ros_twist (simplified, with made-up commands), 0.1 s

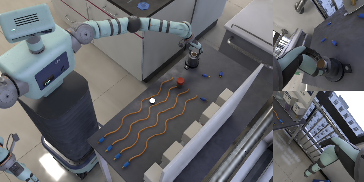R 394 -385 1080, 0 0 -100, 100 0 0, 81, tips 13 -10 103, 18 89 104, 3 90 105. L 503 712 888, 0 0 -100, -89 -46 0, 27, tips 13 -19 104, 20 -58 105, 5 -59 105. Base. Camera 866 -354 2042, -34 45 -83, 79 61 0

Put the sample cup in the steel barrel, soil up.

right_twist: {linear: {x: 0.000, y: 0.000, z: 0.000}, angular: {x: 0.00, y: 0.00, z: 0.00}}
right_gripper: {position: 0.081}
right_thumb: {thumb_x: 0.000, thumb_y: 0.000, thumb_z: 0.000}
right_index: {index_x: 0.000, index_y: 0.000, index_z: 0.000}
right_middle: {middle_x: 0.000, middle_y: 0.000, middle_z: 0.000}
left_twist: {linear: {x: 0.000, y: 0.000, z: 0.000}, angular: {x: 0.00, y: 0.00, z: 0.00}}
left_gripper: {position: 0.013}
left_thumb: {thumb_x: 0.000, thumb_y: 0.029, thumb_z: 0.010}
left_index: {index_x: 0.000, index_y: -0.017, index_z: 0.009}
left_middle: {middle_x: 0.001, middle_y: -0.016, middle_z: 0.010}
cmd_vel: {linear: {x: 0.000, y: 0.000}, angular: {z: 0.00}}
